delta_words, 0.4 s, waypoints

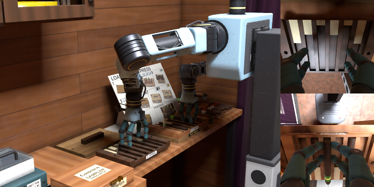R 220 558 1685, 3 100 -3, -60 -1 -80, 15, tips 19 -16 131, 19 16 130, -19 16 130, -19 -15 131. L -28 556 1432, 0 100 0, 60 0 80, 86, tips 19 51 131, 19 -51 131, -19 -51 131, -19 52 131. Base. Camera 617, 0 25 97, 100 1 0

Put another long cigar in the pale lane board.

R right 1 down 6 away 1 close 15t500504499i500493498m500494498r500507498 L right 0t500500500i500499500m500500500r500500500 B500500500
